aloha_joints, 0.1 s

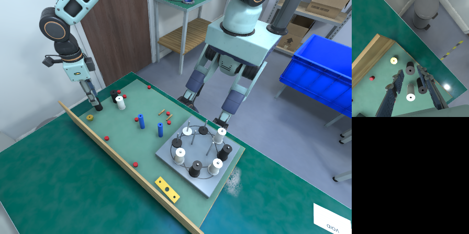R joints 26 66 -4 60 4 55 -1, 599 -301 91, -1 0 -100, -49 -87 0, 45. Torso joints 308. Base. Camera 760 233 589, -49 -34 -80, -63 77 6
[0.453, 1.144, -0.067, 1.051, 0.074, 0.956, -0.009, 0.32, 0.308, 0.000, 0.000, 0.000]

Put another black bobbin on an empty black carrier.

[0.456, 1.191, -0.065, 1.033, 0.076, 0.925, -0.011, 0.32, 0.308, 0.000, 0.000, 0.000]
